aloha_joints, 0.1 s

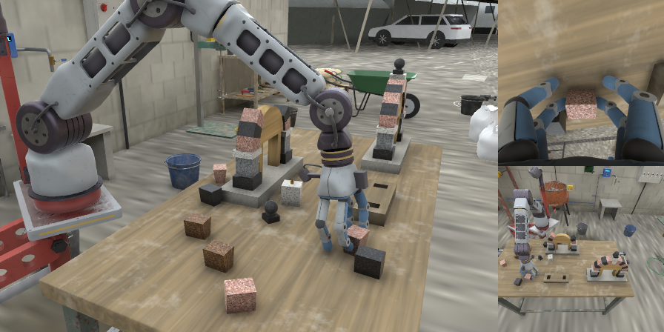R joints 53 45 81 -6 43 -67, 710 -574 23, 6 -19 -98, 95 30 0, 66, tips 18 -41 146, 18 41 146, -18 28 146, -18 -28 146. Torso joints 346. Base. Camera 174 -1028 423, 52 78 -35, 83 -56 0
[0.930, 0.784, 1.418, -0.102, 0.749, -1.165, 0.52, 0.018, -0.041, 0.146, 0.018, 0.041, 0.146, -0.018, 0.028, 0.146, -0.018, -0.028, 0.146, 0.346, 0.000, 0.000, 0.000]

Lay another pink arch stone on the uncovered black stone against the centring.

[0.928, 0.771, 1.414, -0.102, 0.765, -1.166, 0.52, 0.018, -0.041, 0.147, 0.018, 0.040, 0.146, -0.018, 0.012, 0.141, -0.018, -0.012, 0.141, 0.346, 0.000, 0.000, 0.000]
